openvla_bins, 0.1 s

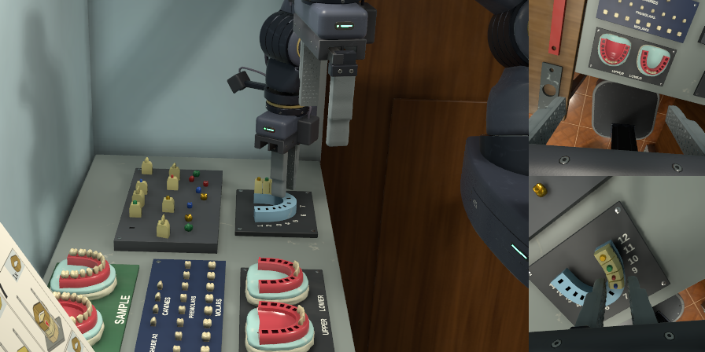R 29 13 1319, -4 91 40, 47 -34 81, 23. L 61 -66 919, -4 92 40, -19 -40 90, 110. Base. Camera 580, 4 -92 -40

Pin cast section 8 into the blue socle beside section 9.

127 123 126 128 128 128 53 128 128 128 128 128 128 255 128 128 128
